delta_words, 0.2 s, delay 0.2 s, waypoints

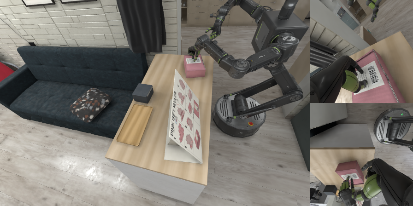R 356 588 1168, -78 17 -60, 26 96 -7, 50, tips 15 3 125, 15 90 125, 7 44 74, -10 41 66, -21 39 59. L 226 677 1014, -14 99 -2, 14 0 -99, 11, tips 15 -28 125, 15 -64 125, 7 -43 74, -10 -40 66, -21 -39 59. Base. Camera 761, -10 75 65, 99 13 0

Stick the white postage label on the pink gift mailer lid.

R down 1 close 1t500500500i500500500m500499500r500500500l500500500 L right 3 up 3 tipaway 0t500499500m500500500r500500499l500501500 B500500500
